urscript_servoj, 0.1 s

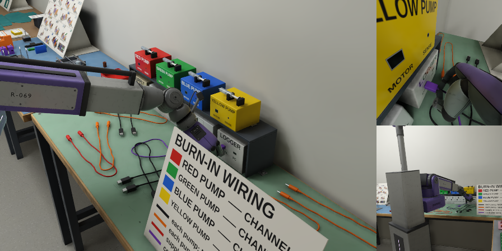R joints -13 73 130 -38 -49 111, 755 83 845, 40 25 -88, 38 -92 -9, 0, tips 17 38 104, 20 53 102, 7 33 70, -8 28 64, -17 31 57. Torso joints 704. Base. Camera 483 -861 1530, 16 84 -51, 98 -20 -1
servoj([-0.2233, 1.2736, 0.130, -0.6667, -0.8486, 1.9309])
rq_move(255)
set_thumb([0.017, 0.038, 0.104])
set_index([0.020, 0.053, 0.102])
set_middle([0.007, 0.033, 0.070])
set_ring([-0.008, 0.028, 0.064])
set_little([-0.017, 0.031, 0.057])
set_torso([0.704])
set_base([0.000, 0.000, 0.0000])

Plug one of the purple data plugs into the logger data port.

servoj([-0.2229, 1.2773, 0.135, -0.6479, -0.8541, 1.9305])
set_thumb([0.020, 0.054, 0.094])
set_index([0.023, 0.039, 0.091])
set_ring([-0.008, 0.028, 0.063])
set_little([-0.016, 0.031, 0.057])
set_base([0.000, 0.000, 0.0001])
